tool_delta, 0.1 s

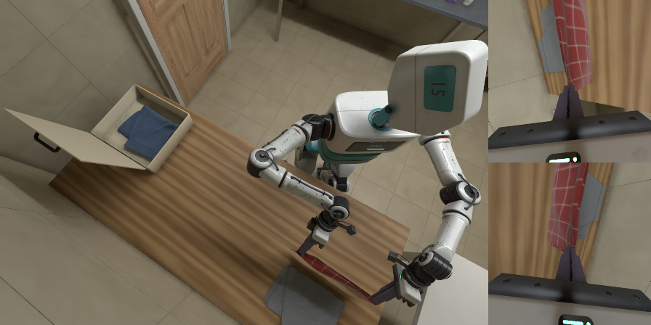R 218 934 -37, -32 79 -53, -40 -62 -67, 2. L 475 935 -205, -34 79 -51, 43 61 66, 2. Base. Camera 1119, -1 94 33, 100 1 0

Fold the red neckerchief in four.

R500500500500500500498 L500500500500500500498 B500500500
